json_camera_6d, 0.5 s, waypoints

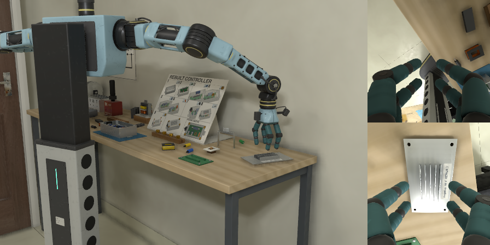R 307 77 1518, 1 98 21, 35 20 -91, 59, tips 19 -37 131, 19 38 131, -19 38 131, -19 -39 131. L -580 -157 2084, 1 98 22, 100 -3 9, 21, tips 18 19 131, 19 -19 131, -19 -19 131, -19 19 131. Base. Camera 461, -1 -98 -21
{"right": {"position": [0.307, 0.077, 1.518], "rotation": [0.936, -0.082, 0.344, 0.353, 0.199, -0.914], "gripper": 0.059, "thumb": [0.019, -0.037, 0.131], "index": [0.019, 0.038, 0.131], "middle": [-0.019, 0.038, 0.131], "ring": [-0.019, -0.039, 0.131]}, "left": {"position": [-0.580, -0.157, 2.084], "rotation": [-0.091, -0.214, 0.973, 0.996, -0.028, 0.087], "gripper": 0.021, "thumb": [0.018, 0.019, 0.131], "index": [0.019, -0.019, 0.131], "middle": [-0.019, -0.019, 0.131], "ring": [-0.019, 0.019, 0.131]}, "base": [0.000, 0.000, 0.000]}

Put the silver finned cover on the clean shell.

{"right": {"position": [0.311, 0.117, 1.525], "rotation": [0.935, -0.082, 0.344, 0.354, 0.198, -0.914], "gripper": 0.055, "thumb": [0.019, -0.035, 0.131], "index": [0.019, 0.036, 0.131], "middle": [-0.019, 0.036, 0.131], "ring": [-0.019, -0.037, 0.131]}, "left": {"position": [-0.580, -0.157, 2.083], "rotation": [-0.091, -0.214, 0.973, 0.996, -0.027, 0.088], "gripper": 0.021, "thumb": [0.018, 0.019, 0.131], "index": [0.019, -0.019, 0.131], "middle": [-0.019, -0.019, 0.131], "ring": [-0.019, 0.018, 0.131]}, "base": [0.000, 0.000, 0.000]}
